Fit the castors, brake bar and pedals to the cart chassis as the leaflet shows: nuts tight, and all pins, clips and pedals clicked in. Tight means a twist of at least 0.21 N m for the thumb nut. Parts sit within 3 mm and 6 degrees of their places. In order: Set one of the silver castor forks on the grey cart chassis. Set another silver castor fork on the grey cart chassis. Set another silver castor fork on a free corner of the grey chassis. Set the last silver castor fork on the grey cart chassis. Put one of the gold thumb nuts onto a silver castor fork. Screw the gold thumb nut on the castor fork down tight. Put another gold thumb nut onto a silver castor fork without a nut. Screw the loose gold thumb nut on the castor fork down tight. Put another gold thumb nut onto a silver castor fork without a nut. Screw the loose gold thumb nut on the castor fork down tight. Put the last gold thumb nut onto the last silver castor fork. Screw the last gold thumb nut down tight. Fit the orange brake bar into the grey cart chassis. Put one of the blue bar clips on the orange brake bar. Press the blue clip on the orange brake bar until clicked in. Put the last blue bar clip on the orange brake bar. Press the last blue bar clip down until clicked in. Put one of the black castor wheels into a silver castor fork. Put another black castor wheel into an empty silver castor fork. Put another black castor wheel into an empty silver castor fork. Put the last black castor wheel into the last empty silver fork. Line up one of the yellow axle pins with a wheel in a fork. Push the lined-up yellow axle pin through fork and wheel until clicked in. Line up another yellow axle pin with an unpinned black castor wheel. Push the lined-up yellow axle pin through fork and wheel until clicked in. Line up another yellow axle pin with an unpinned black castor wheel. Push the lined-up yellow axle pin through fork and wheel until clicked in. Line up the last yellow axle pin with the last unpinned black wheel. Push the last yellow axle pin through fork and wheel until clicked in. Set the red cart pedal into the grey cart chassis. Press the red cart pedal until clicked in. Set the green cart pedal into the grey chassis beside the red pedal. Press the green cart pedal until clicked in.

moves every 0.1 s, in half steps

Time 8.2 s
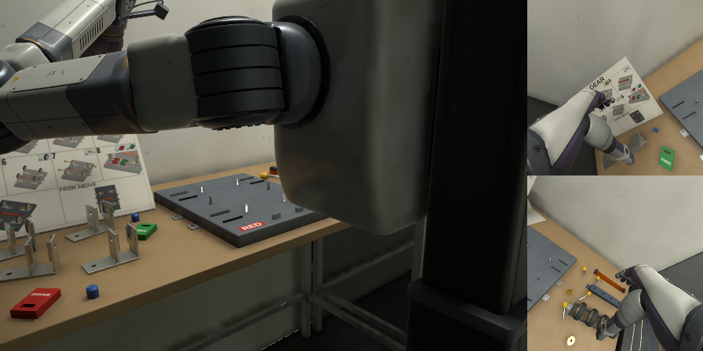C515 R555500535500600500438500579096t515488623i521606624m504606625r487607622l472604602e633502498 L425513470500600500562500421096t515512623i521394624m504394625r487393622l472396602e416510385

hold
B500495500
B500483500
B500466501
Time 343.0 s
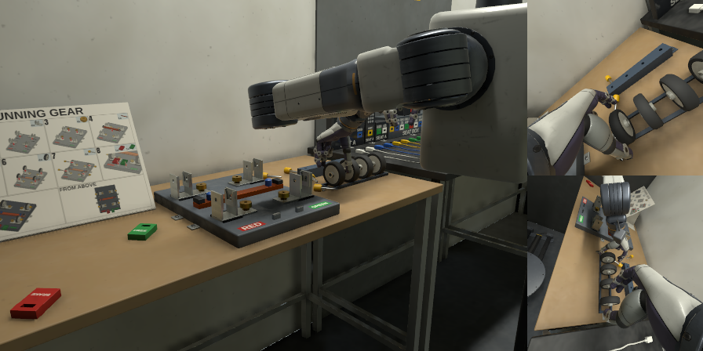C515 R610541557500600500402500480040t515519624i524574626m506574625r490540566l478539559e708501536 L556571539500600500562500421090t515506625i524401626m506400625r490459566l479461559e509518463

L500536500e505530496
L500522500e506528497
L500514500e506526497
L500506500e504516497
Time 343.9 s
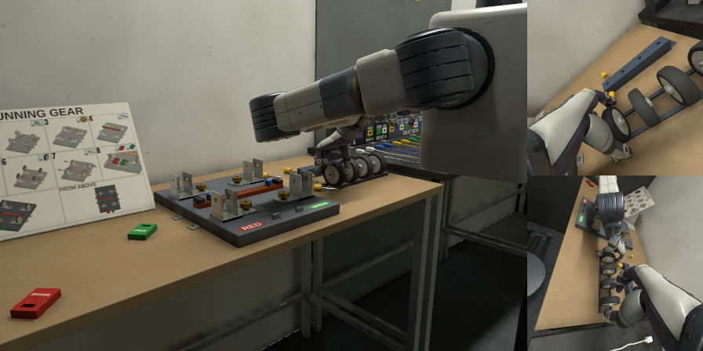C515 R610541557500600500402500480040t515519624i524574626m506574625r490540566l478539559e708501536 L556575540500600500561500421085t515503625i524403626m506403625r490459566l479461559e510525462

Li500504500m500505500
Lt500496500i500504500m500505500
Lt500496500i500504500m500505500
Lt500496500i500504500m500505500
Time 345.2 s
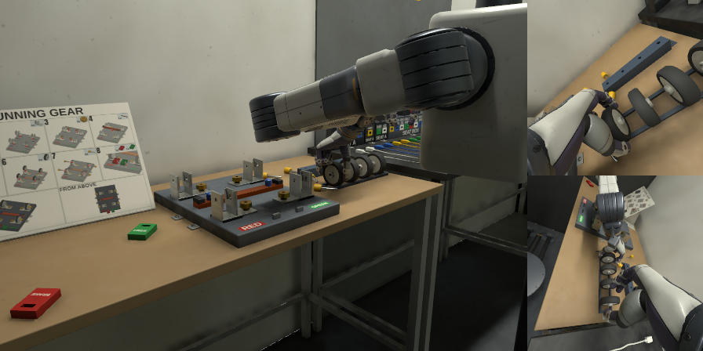C515 R610541557500600500402500480040t515519624i524574626m506574625r490540566l478539559e708501536 L556575540500600500561500421069t515496625i524413625m506412625r490459563l479461557e510525462

L500466500t500482500i500510500m500511499r500500497l501500497
L483440493
L451424481m500511499r500500497l500499498
L416424467r499500497l500500498
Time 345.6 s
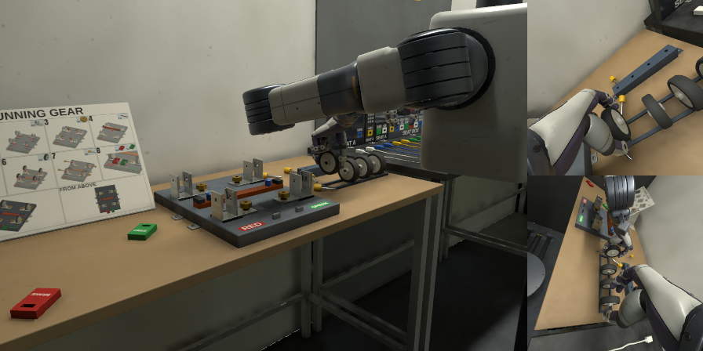C515 R610541557500600500402500480040t515519624i524574626m506574625r490540566l478539559e708501536 L550564538500600500561500421067t515495625i524415626m506412625r491460560l479460554e507520460

L389438457e426462427
L377456450498500499500t500482499r500499497l500499498e426470413
L371464449e431472404
L371468449e438478399
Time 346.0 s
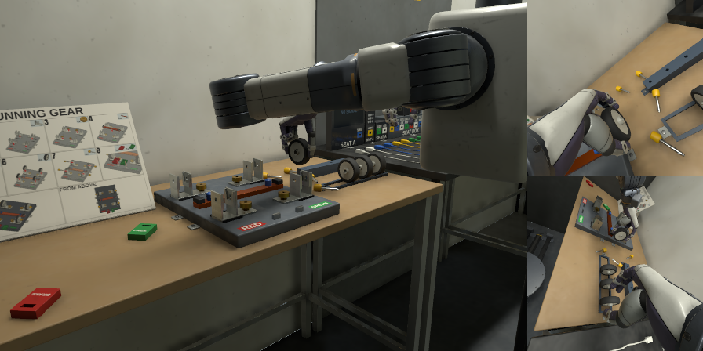C515 R610541557500600500402500480040t515519624i524574626m506574625r490540566l478539559e708501536 L526555528500600500561500421067t515495625i525415626m506412625r490459557l479459552e493514444

L371470449r499499499l500499499e446480397
L372476448e458488401
L369478448e464484402
L367480448i498507499r500499499
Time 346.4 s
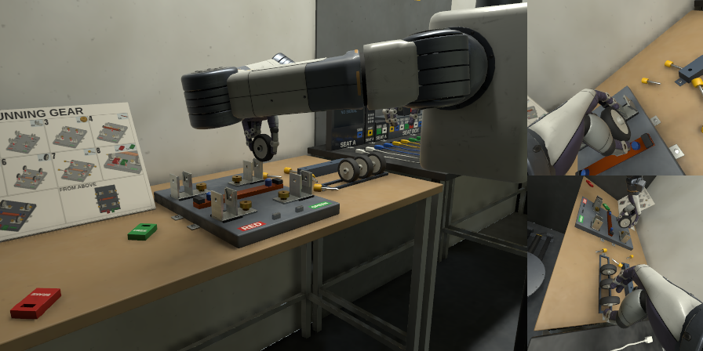C515 R610541557500600500402500480040t515519624i524574626m506574625r490540566l478539559e708501536 L501551518500600500561500421066t515495625i525415626m506412625r490458557l478459551e484511424

L367482448
L369484448
L367488448
L370492447e494492434
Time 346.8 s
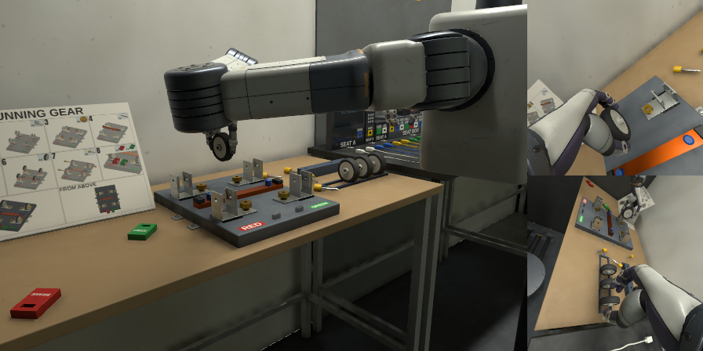C515 R610541557500600500402500480040t515519624i524574626m506574625r490540566l478539559e708501536 L475548508500600500561499421066t515495625i524415625m506412625r490457556l478459551e480510408

L373496449e497490446
L384502454e499494454
L404510463
L434516474
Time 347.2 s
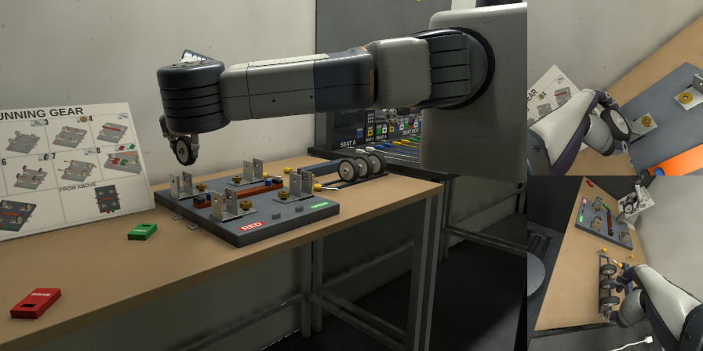C515 R610541557500600500402500480040t515519624i524574626m506574625r490540566l478539559e708501536 L454549500501600500561499421066t515495625i524415625m506412625r490457556l478459551e480509399

L466518487
L488514496
L498510499
L500506500
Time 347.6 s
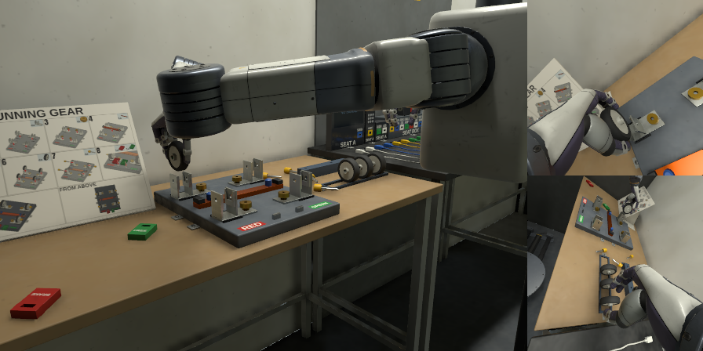C515 R610541557500600500402500480040t515519624i524574626m506574625r490540566l478539559e708501536 L451551499500600500561499421066t515495625i524415625m506412625r490457556l478459551e480510398

hold
hold
hold
L502500501500502500500
L504500502500506500500
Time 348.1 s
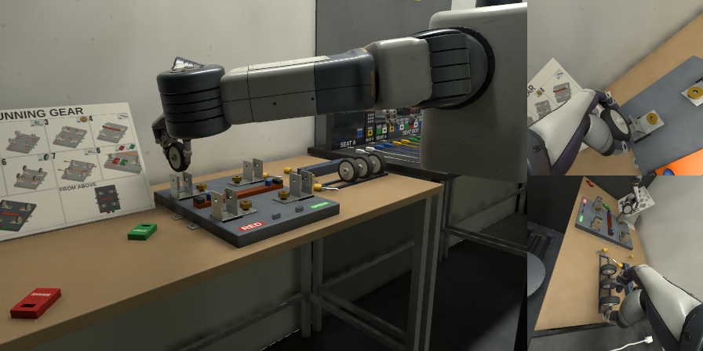C515 R610541557500600500402500480040t515519624i524574626m506574625r490540566l478539559e708501536 L451552499500600500561500421066t515495625i524415625m506412625r490457556l478459551e480510398

L504502502500510500500
L504502502502512501500
L502504501502510501500
L502508501
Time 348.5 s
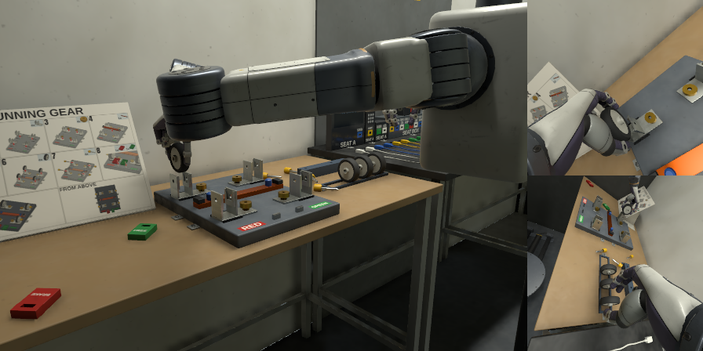C515 R610541557500600500402500480040t515519624i524574626m506574625r490540566l478539559e708501536 L452552499500600500555500416066t515495625i524415625m506412625r490457556l478459551e480511397

L502510501
L502512501
L500512500
L500512500
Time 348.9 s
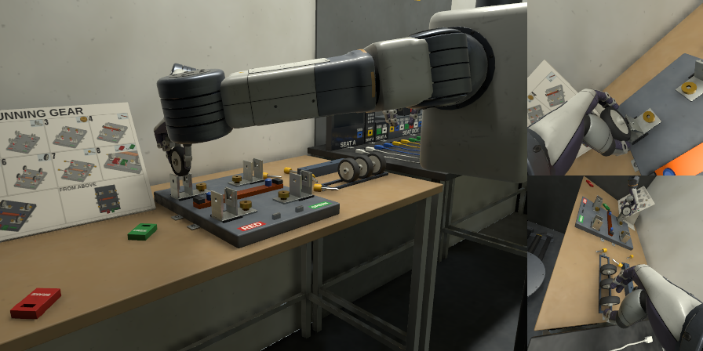C515 R610541557500600500402500480040t515519624i524574626m506574625r490540566l478539559e708501536 L452555499500600500555500416066t515495625i524415625m506412625r490457556l478459551e480512397

L500512500
L500512500
L500512500
L500512500
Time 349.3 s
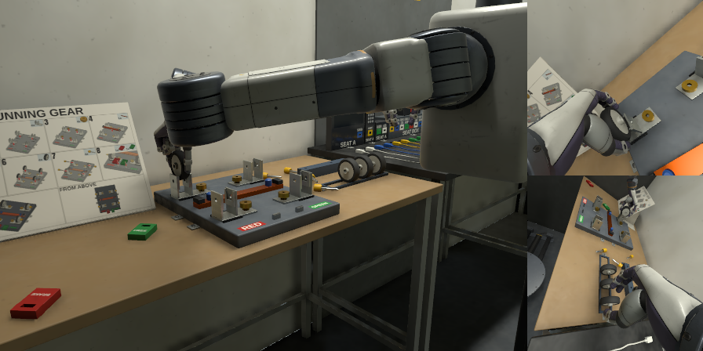C515 R610541557500600500402500480040t515519624i524574626m506574625r490540566l478539559e708501536 L452557499500600500555500416066t515495625i524415625m506412625r490457556l478459551e481513397

L500512500
L500512500
L500512500
L502512501
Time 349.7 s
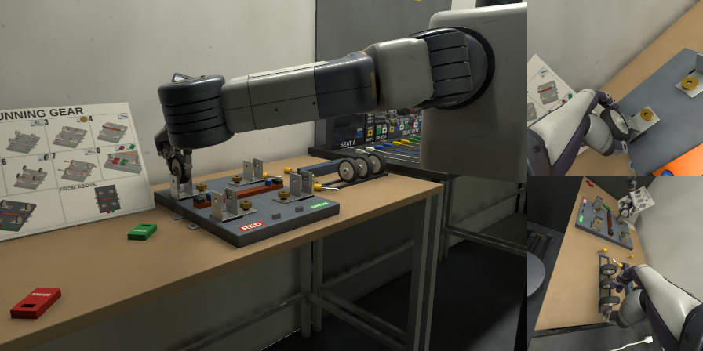C515 R610541557500600500402500480040t515519624i524574626m506574625r490540566l478539559e708501536 L452560499500600500555500416066t515495625i524415625m506412625r490457556l478459551e481514397

L500512500
L500512500
L500512500
L500512500
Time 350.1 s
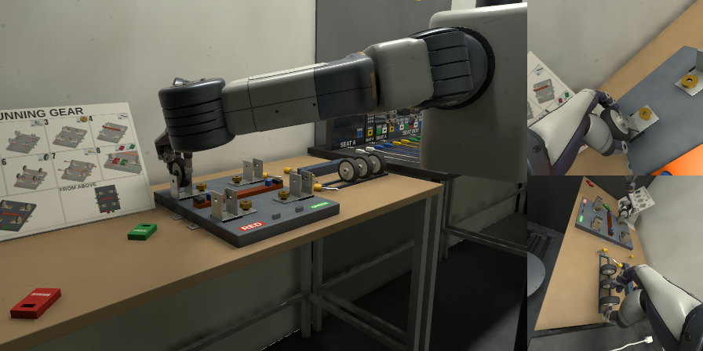C515 R610541557500600500402500480040t515519624i524574626m506574625r490540566l478539559e708501536 L452562499500600500555500416066t515495625i524415625m506412625r490457556l478459551e481515397

L500512500
L501512498
L500512500
L500512500t499483499i498507500m502511498
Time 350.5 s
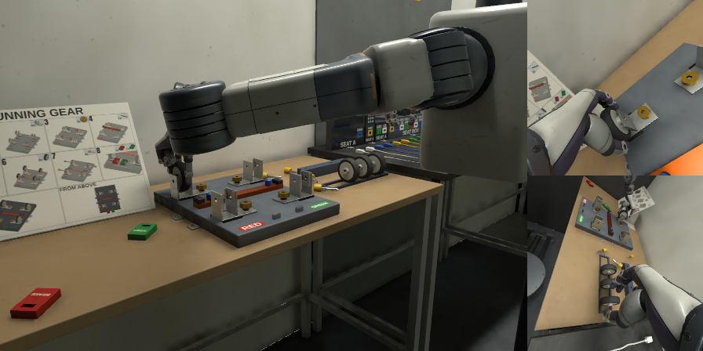C515 R610541557500600500402500480040t515519624i524574626m506574625r490540566l478539559e708501536 L452565499500600500555500416066t515495625i524415625m506412625r490457556l478459551e481516397

L500512500
L500512500
L500510500
hold
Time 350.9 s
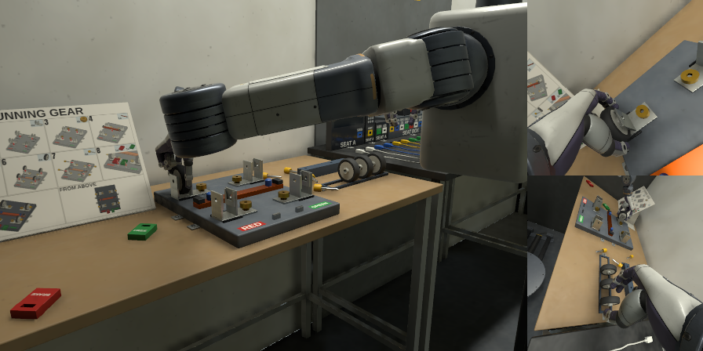C515 R610541557500600500402500480040t515519624i524574626m506574625r490540566l478539559e708501536 L452567499500600500555501416067t514495624i524415625m507412625r490457556l478459551e481517397

hold
Rt500488500i500512500m500512500 Lt501491500i499503500m500505500
Rt500477500i500524500m500524500 Lt500501500i500501500m500501500
Rt500477500i500523500m500523500 Lt500502500i500498500m500498500
Lt500504500i500496500m500496500
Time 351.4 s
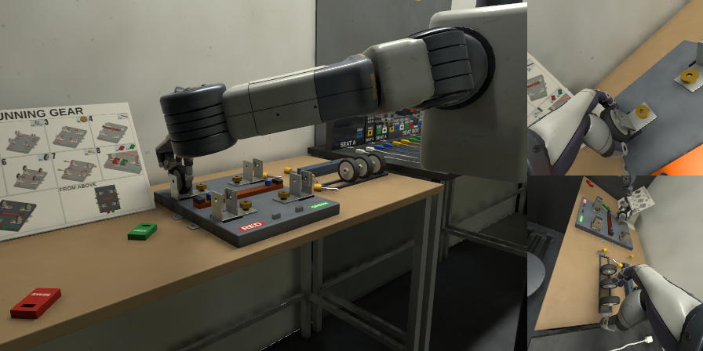C515 R610541557500600500402500480080t514500625i524595626m506595626r490540566l478539559e708501536 L452567499500600500555500416070t514497624i524415625m507411625r490457556l478459551e481517397

Ri500504499 Lt500508500i500488500m500491500r500501502l500501502
Lt501506500r500503503l500501504
Lt501502500i500493500m500496500r500502506l500501503
Li500499500r500501504l501501505
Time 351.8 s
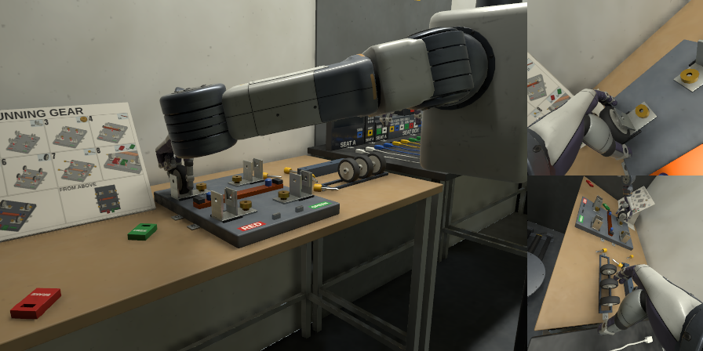C515 R610541557500600500402500480090t514494625i524599625m506599626r490540566l478539559e708501536 L452567499500600500555500416086t515504624i524403625m507403625r490460559l478460554e481517397

Lr500500503l501501504
Lr500500502l501501504
Lr500500502l500500502
Lr500500502
R499500502500504500500 L500486500r500500502l500500501e497488501
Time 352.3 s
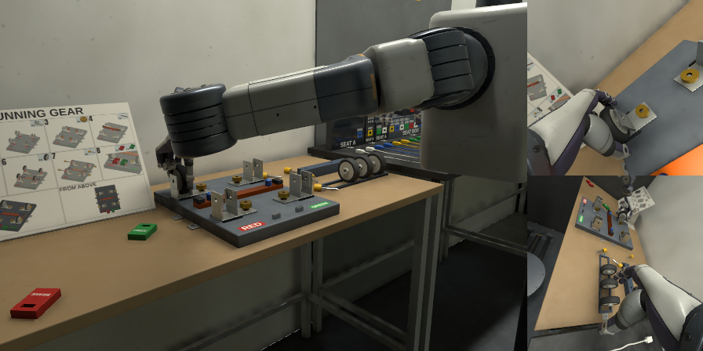C515 R610541557500600500402500480090t514494625i524599625m506599626r490540566l478539559e708501536 L452567499500600500555500416084t515503624i524404625m507403625r490460564l478461559e481517397

R495500504500510500500 L500464500r500500502e496476500
R489504508500520500500 L509434487500506500500
R482514513500534500500 L527412467500516500500
R477526517500548500500 L548414439500528500500
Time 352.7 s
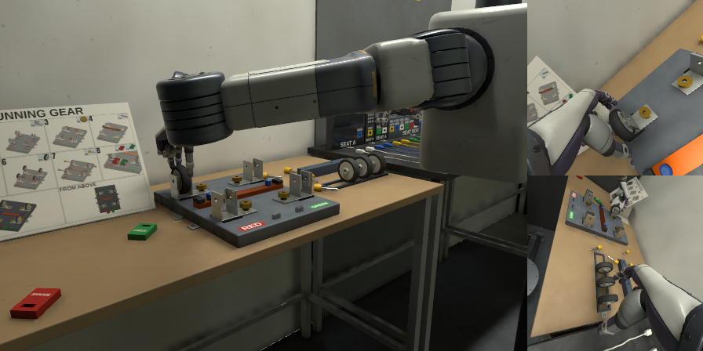C515 R608542559500600499400500493090t514494625i524599625m506599626r490540566l478539559e708501536 L454556497500600500551500414084t515503624i524404625m507403625r490460566l478461560e481512394

R474534520500556500500 L568434414498538499500
R470540523502560501500 L582458396498546499500
R470544523502562501500 L588472390499550497500
R469546524502562501500 L589480389499552497500
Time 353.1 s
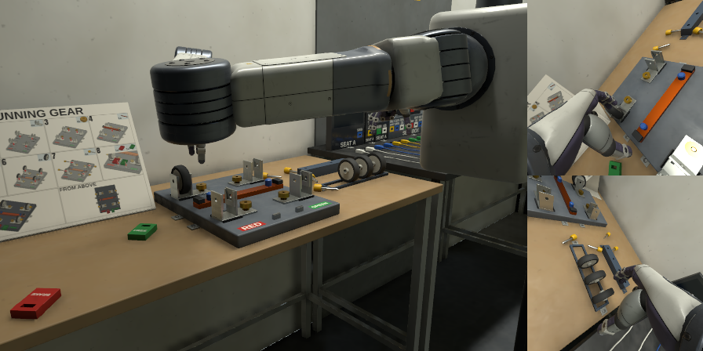C515 R602550563500600500405500532090t514494625i524599625m506599626r490540566l478539559e706500538 L468546478499600500525500403084t515503624i524404625m507403625r490460566l478461560e484508374

R469548524500562500500 L591484388499552497500
R469546524502562501500 L591488388499552497500
R472546523502560501500 L591492388499552497500
R476538519502548501500 L578496404499546497500
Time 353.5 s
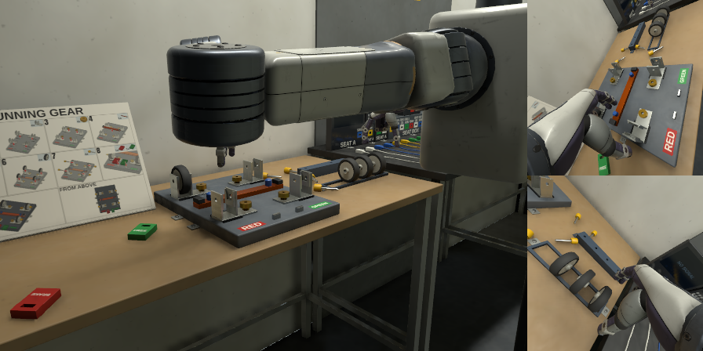C515 R597559568500600500426500567090t514494625i524599625m506599626r490540566l478539559e698502546 L486543456499600500491500400084t515503624i524404625m507403625r490460566l478461560e494505353

R484528512500532500500 L558502429499534497500
R491516509500520500500 L535504455499522497500
R495508504500510500500 L518504478
R499504502 L506502492500504500500
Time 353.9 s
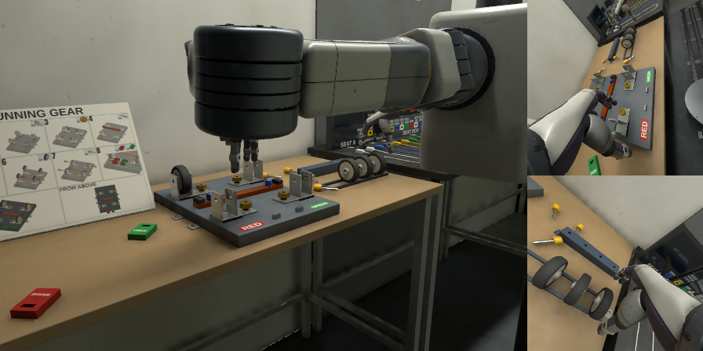C515 R594563569500600500438500578090t514494625i524599625m506599626r490540566l478539559e693504550 L494543446500600500474500403084t515503624i524404625m507403625r490460566l478461560e501502344

R500502500500502500500 L501502498
hold
hold
hold
R499512502
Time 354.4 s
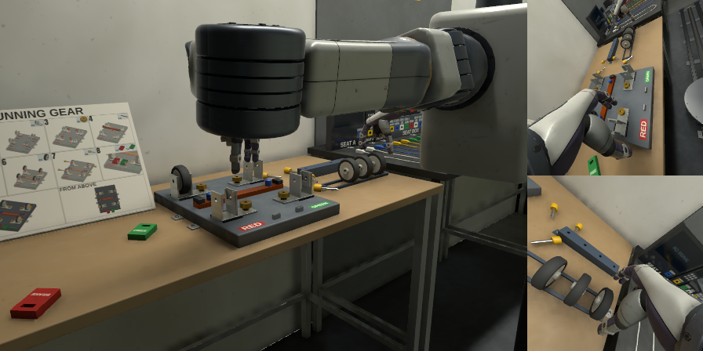C515 R594563569500600500438500579090t514494625i524599625m506599626r490540566l478539559e693504550 L494544446500600500474500404084t515503624i524404625m507403625r490460566l478461560e501502344

R497524501
R497542501501500498500
R499550502
R500548500
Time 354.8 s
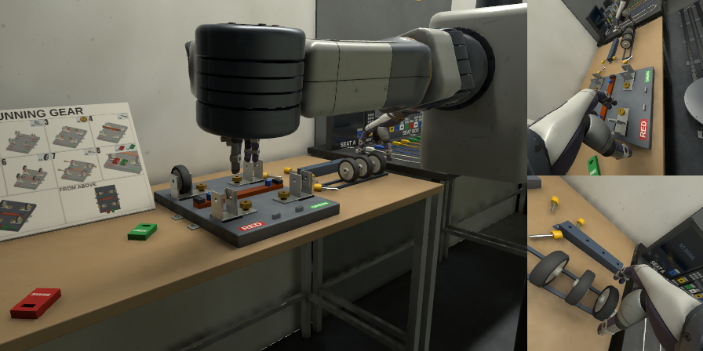C515 R594570570501600500438500579090t514494625i524599625m506599626r490540566l478539559e691505552 L494544446500600500474500404084t515503624i524404625m507403625r490460566l478461560e501502344

R500534500
R500522500
R500514500
hold
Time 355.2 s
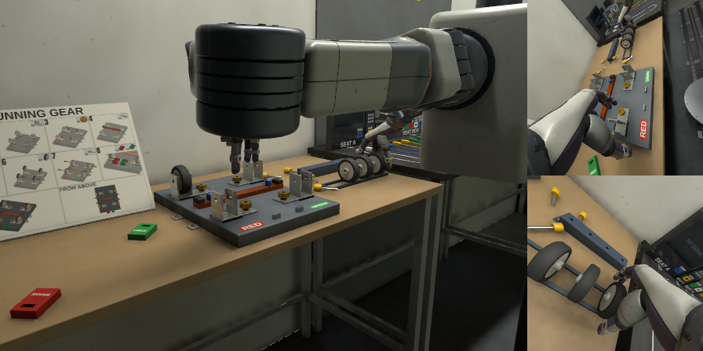C515 R594575570501600500438500579090t514494625i524599625m506599626r490540566l478539559e690506552 L494544446500600500474500404084t515503624i524404625m507403625r490460566l478461560e501502344

R500502500
hold
hold
Rt501504500i500494500m500496500
hold
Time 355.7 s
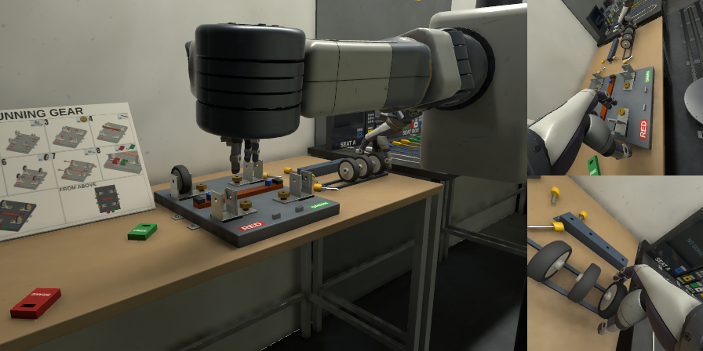C515 R594575570501600500438500579085t515496625i524596625m506597626r490540566l478539559e690507552 L494544446500600500474500404084t515503624i524404625m507403625r490460566l478461560e501502344

Rt500504500i500495500m500496500
Rt500504500i500495500m500496500
Rt500504500i500495500m500495500
Rt500504500i500495500
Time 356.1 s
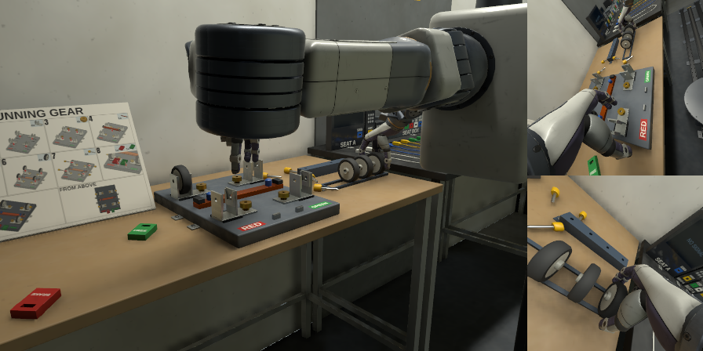C515 R594575570501600500438500579074t515501625i524589625m506592626r490540566l478539559e690507552 L494544446500600500474500404084t515503624i524404625m507403625r490460566l478461560e501502344

Rt500503500i500495500m500495500
Rt500499500i500499500m500495500
Rm500495500
Rm500495500
Rm500499500
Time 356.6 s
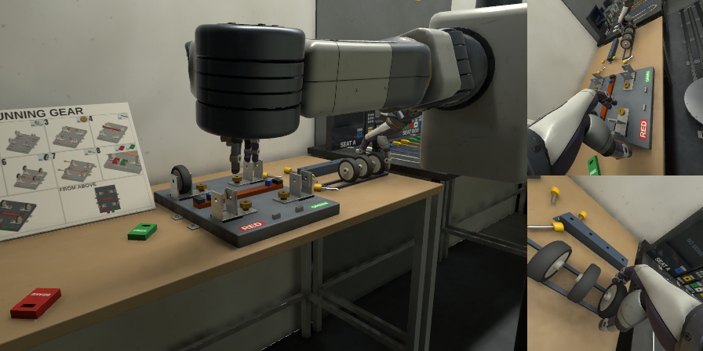C515 R594575570501600500438500579072t515500625i524588625m506586626r490540566l478539559e690507552 L494544446500600500474500404084t515503624i524404625m507403625r490460566l478461560e501502344

Rt500506500i499496500m500498499
Rt500514501i499493500m500495499r500500497l501500497
Rt501519500i499491500m500491498
R500488500t501517500r500500497
R500466500t501517500i499490500m500490499r500500497l501501497
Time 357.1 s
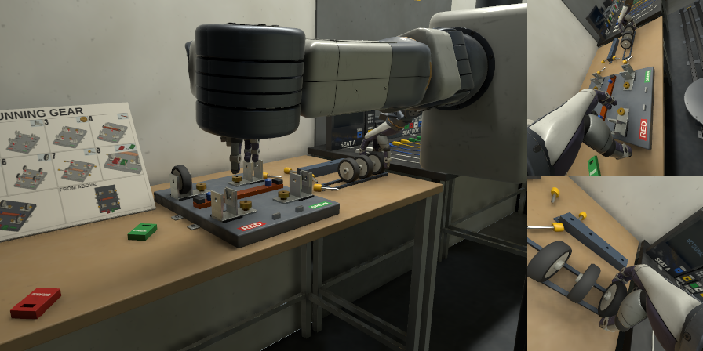C515 R594574570501600500438500579068t515503625i524587625m506586625r490540563l479539557e690506552 L494544446500600500474500404084t515503624i524404625m507403625r490460566l478461560e501502344

R495434497m500491499
R483402493r500500497
R458388485r500500497l500500498e470486523
R426394472e428490546
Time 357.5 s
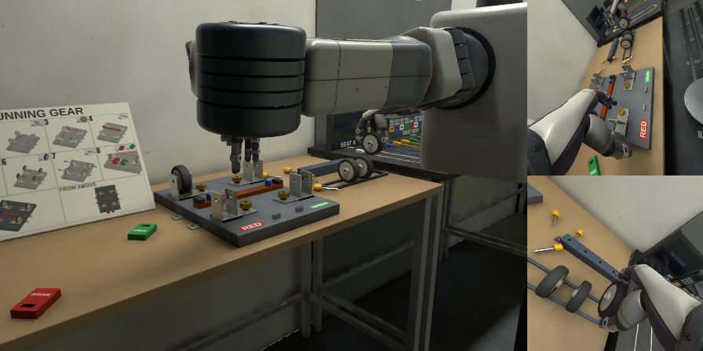C515 R589556568500600500438500579068t515503625i524587625m506585625r490540559l479540554e689504553 L494544446500600500474500404084t515503624i524404625m507403625r490460566l478461560e501502344

R398418462r500501497l500500498e388494561
R380440457e362496563
R371458454e347494554
R370474451t500517500r499501499l500501499e345494540
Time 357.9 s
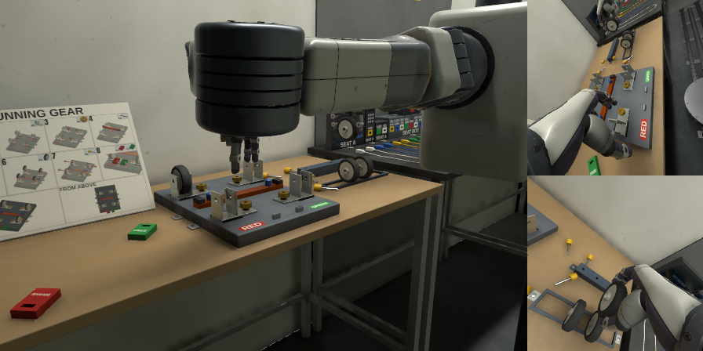C515 R566545560501600500438500579068t515503625i524587625m506585625r490541557l479540552e665503564 L494544446500600500474500404084t515503624i524404625m507403625r490460566l478461560e501502344

R368484450e344494526
R368492450e345494510
R368500450499500502500i500490500r500502499l500501499e351498495
R368504450e356502482
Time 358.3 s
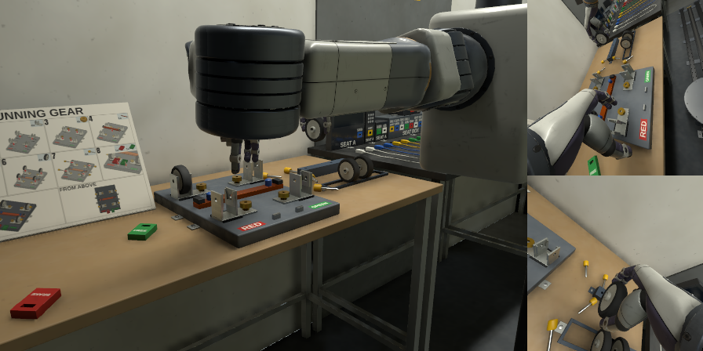C515 R540544550501600500439501579068t515503625i524587625m506585625r490543556l478541551e634502567 L494544446500600500474500404084t515503624i524404625m507403625r490460566l478461560e501502344

R368506450e361502472
R368512450e364502462
R368516450
R373518453502502501500
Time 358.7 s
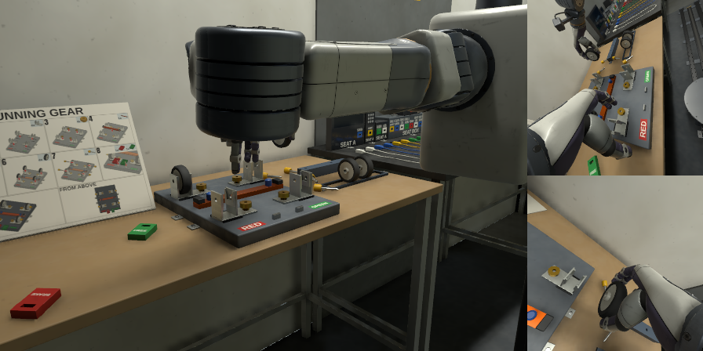C515 R514546540501600500439501579067t514503625i525587625m506585625r490543556l478542551e607503560 L494544446500600500474500404084t515503624i524404625m507403625r490460566l478461560e501503344

R388518459
R407520466501500503500
R435518477
R465516488t502517500i498490500
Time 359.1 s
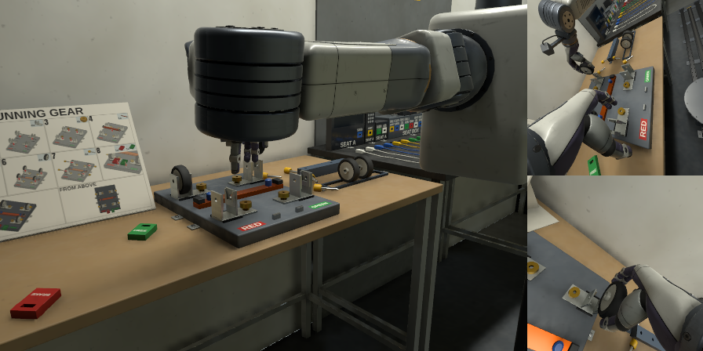C515 R497550534500600500439500579067t514503625i525587625m506585625r490543556l478542551e590505550 L494544446500600500474500404084t515503624i524404625m507403625r490460566l478461560e501503344

R488512498
R497508501
R498504499
R498504499
